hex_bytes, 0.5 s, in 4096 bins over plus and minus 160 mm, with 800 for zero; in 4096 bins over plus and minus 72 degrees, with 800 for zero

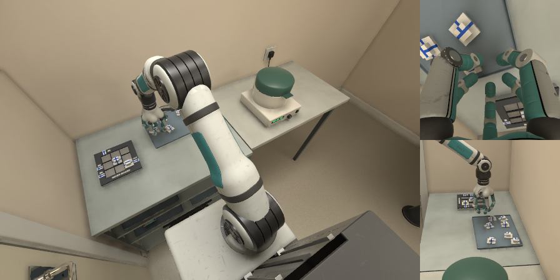R -263 709 605, 0 100 0, -70 0 -72, 40, tips 0 -28 146, 27 -9 147, 16 23 147, -16 23 147, -27 -9 147. Base. Camera 790, 0 80 60, 100 0 0

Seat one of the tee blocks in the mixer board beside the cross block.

78E51C9637FC802789BFD800800800800800800800800800800800800800800800800800800
